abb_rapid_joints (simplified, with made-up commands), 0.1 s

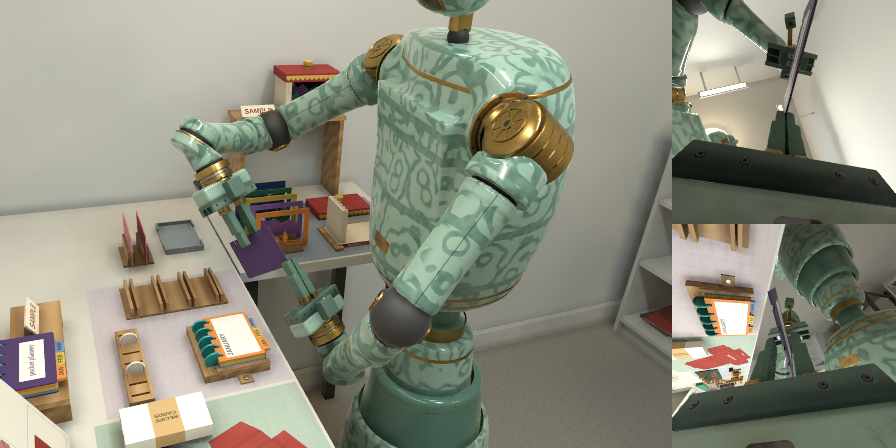R joints 52 31 -52 98 132 -120 -24, 385 -89 966, -41 45 -80, -82 -56 11, 22. L joints 44 10 -123 65 -60 -137 -149, 325 -5 944, 41 -44 80, 82 56 -11, 1. Torso joints 377. Base. Camera 628 980 1546, -33 -83 -44, -94 33 8
T_ROB_R: MoveAbsJ [51.6,30.8,-51.6,97.8,132.5,-120.3,-24.1], v10, fine, tool0;
T_ROB_R: g_MoveTo 21.8;
T_ROB_L: MoveAbsJ [43.7,9.6,-122.8,65.3,-59.5,-137.1,-149.5], v10, fine, tool0;
T_ROB_L: g_MoveTo 1.3;
Set_torso [376.6];
Set_base [0.0,0.0,0.0];

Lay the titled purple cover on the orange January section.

T_ROB_R: MoveAbsJ [52.0,30.9,-51.7,97.8,133.0,-120.4,-24.0], v20, fine, tool0;
T_ROB_L: MoveAbsJ [43.7,9.7,-122.8,65.3,-59.6,-137.2,-149.3], v10, fine, tool0;
T_ROB_L: g_MoveTo 0.4;
